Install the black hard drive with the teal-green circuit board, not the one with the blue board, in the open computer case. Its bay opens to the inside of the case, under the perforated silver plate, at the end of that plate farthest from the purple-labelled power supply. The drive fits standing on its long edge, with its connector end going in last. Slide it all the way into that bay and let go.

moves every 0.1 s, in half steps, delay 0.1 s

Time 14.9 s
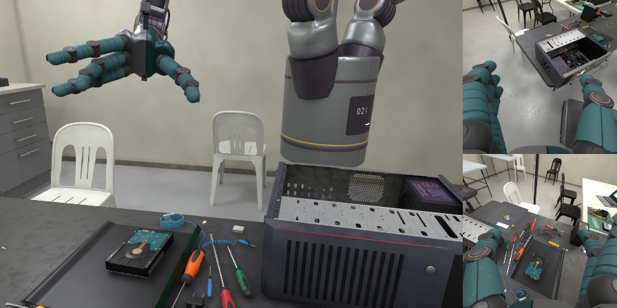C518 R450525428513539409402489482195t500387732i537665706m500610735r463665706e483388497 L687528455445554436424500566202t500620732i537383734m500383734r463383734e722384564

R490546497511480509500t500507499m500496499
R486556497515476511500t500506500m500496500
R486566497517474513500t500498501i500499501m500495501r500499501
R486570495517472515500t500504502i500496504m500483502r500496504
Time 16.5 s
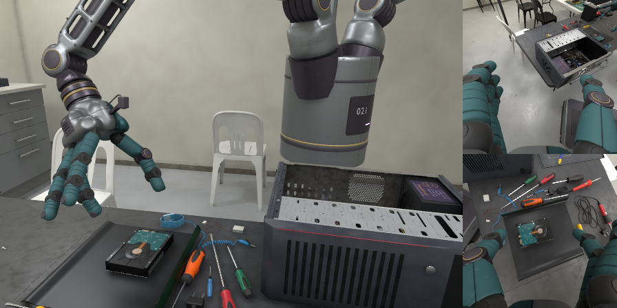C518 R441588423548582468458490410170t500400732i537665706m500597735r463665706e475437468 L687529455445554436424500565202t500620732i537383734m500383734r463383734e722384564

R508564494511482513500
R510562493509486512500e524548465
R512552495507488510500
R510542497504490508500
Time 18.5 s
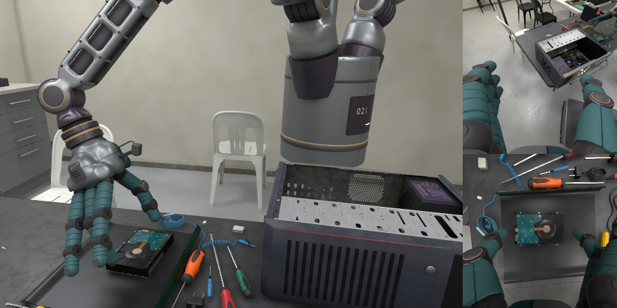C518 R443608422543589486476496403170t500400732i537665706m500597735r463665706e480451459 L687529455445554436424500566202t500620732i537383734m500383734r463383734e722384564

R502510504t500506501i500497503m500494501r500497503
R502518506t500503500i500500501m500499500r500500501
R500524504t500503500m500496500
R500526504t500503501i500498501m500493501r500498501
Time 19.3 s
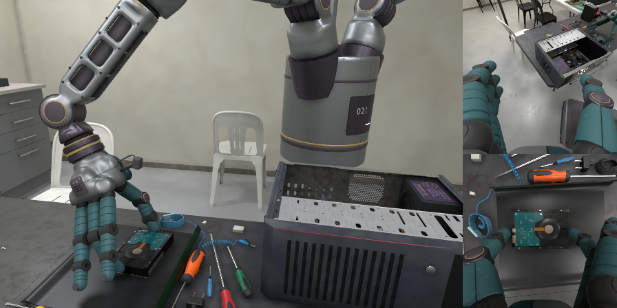C518 R444616423544589487476497403151t500409733i537657713m500587736r463657713e479458460 L687529455445554436424500566202t500620732i537383734m500383734r463383734e722384564

R502504504t500503499
Rt500508499i500507494m500506499
Rt500505500
Rt500504500
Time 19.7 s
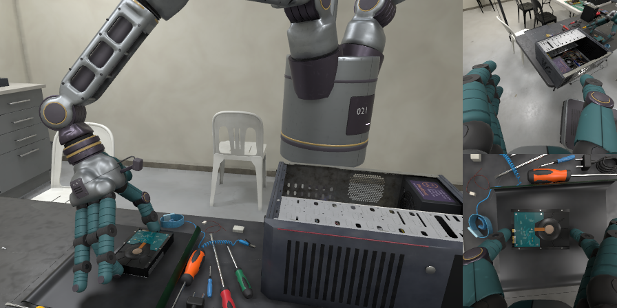C518 R444617423544589488476499403152t500411732i537663708m500592735r463657713e479459459 L687529455445554436424500566202t500620732i537383734m500383734r463383734e722384564

Rt500504500
hold
Rt500503500
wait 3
Rt500502501i500499500m500496501r500507494
Rt500508501i500496504m500486501r500503497
Rt500516501i500492507m500474501r500498502
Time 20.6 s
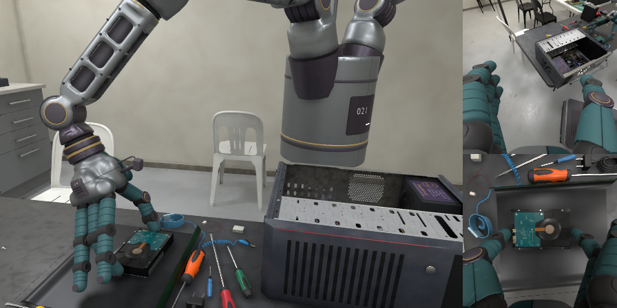C518 R444617423544589488476498403151t500411731i537663708m500590735r463659712e479459459 L687529455445554436424500566202t500620732i537383734m500383734r463383734e722384564

Rt500522501i500490508m500469500r500492507
Rt500521501i500490508m500474500r500491507
Rt500524500i500490508m500472499r500490507
Rt500525500i500489507m500471499r500493505
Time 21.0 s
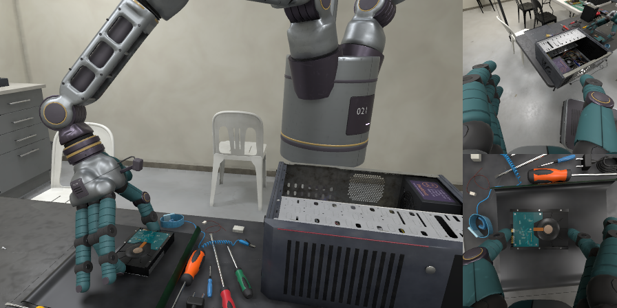C518 R444617423544589488476499403141t500413732i537652717m500582736r463649719e479459459 L687529455445554436424500566202t500620732i537383734m500383734r463383734e722384564

Rt500524500i500489507r500496503
Ri500492505
Ri500490506m500470499r500501499
hold
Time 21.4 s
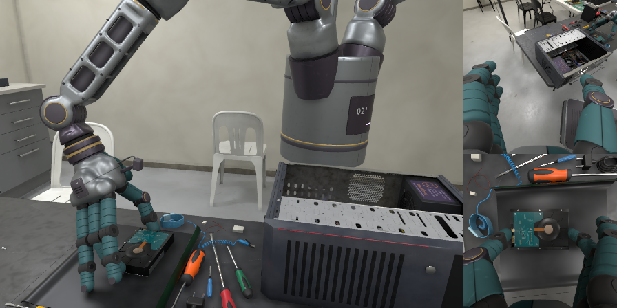C518 R444617423544589488476499403140t500414732i537640725m500583735r463642724e479459459 L687529455445554436424500566202t500620732i537383734m500383734r463383734e722384564

R500496500496500504500
R502490500496500508500i500496502r500496502
R504482498499498514500
R504474498499496520500t500522500i500497501m500471499r500495503
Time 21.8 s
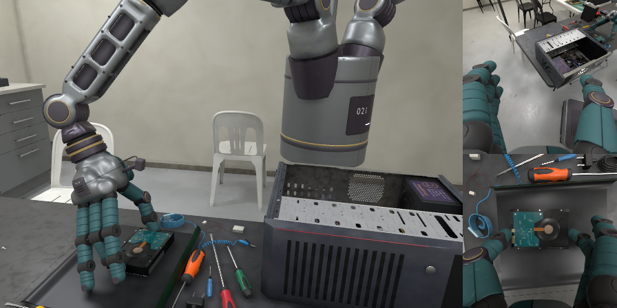C518 R444617423541590488476498403140t500414732i537632730m500583735r463639725e480457458 L687529455445554436424500565202t500620732i537383734m500383734r463383734e722384564

R506468498501494526500i500497501r500494503
R506464500504492532500
R508466500506490534500i500496501m500470499r500496502e574430460
R506466500506488536500i500496501m500468499r500496502e578438462
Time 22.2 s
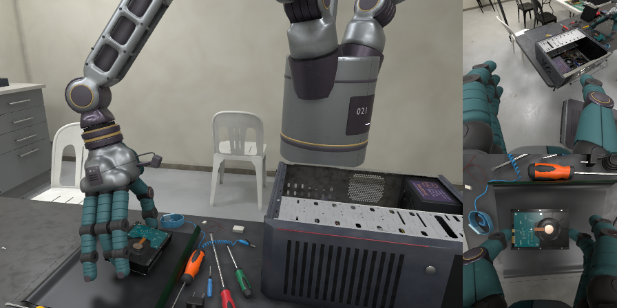C518 R444612423519598491482494402141t500415731i537627731m500584735r463633729e493438451 L687529455445554436424500566202t500620732i537383734m500383734r463383734e722384564

R506468500506486536500
R504470500506486536500
R506472500506488536500t500522501m500469499r500497501
R506474502508488536500
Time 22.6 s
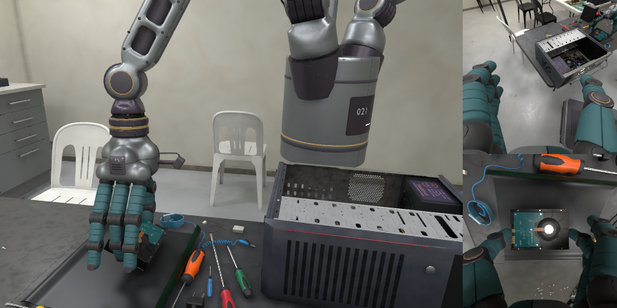C518 R444608423497600494491493401141t500415731i537624732m500583735r463630731e504428448 L687529455445554436424500566202t500620732i537383734m500383734r463383734e722384564

R508476502508488536500
R506480500506488534500r500497501
R506484502502488536500
R506488506500488536500
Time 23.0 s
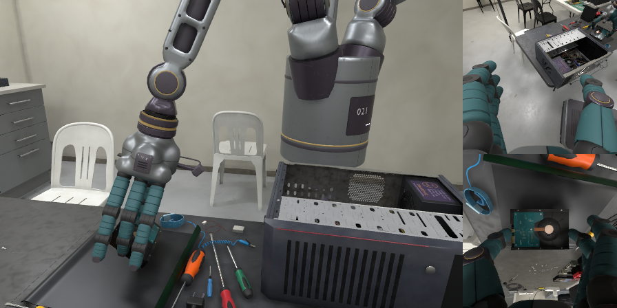C518 R444604422468595495502496400141t500415732i537624732m500584735r463625732e517420444 L687529455445554436424500566202t500620732i537383734m500383734r463383734e722384564

R508492508500488536500
R506496508498490534500e507520488
R508500506496490534500e511534481
R506502508496488536500e521548473
